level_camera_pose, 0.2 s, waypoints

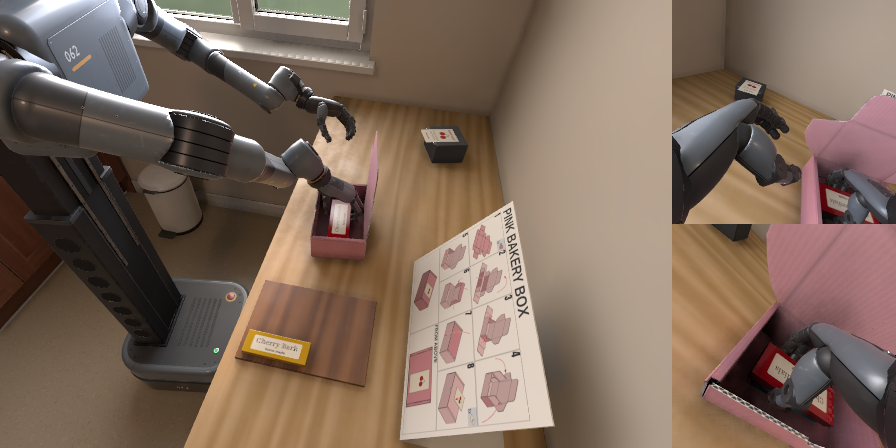R 39 721 703, 0 100 0, 100 0 -7, 53, tips 16 12 124, 27 82 125, 6 82 125, -16 82 121. L 31 583 880, 33 57 -75, -91 0 -41, 55, tips 16 -11 124, 27 -83 125, 6 -83 125, -16 -83 121. Base. Camera 1605, 3 74 67, 100 -3 0
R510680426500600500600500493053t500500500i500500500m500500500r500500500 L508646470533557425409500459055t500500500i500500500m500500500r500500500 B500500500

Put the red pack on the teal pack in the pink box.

R510680426500600500600500493056t500498500i500502500m500502500r500502500
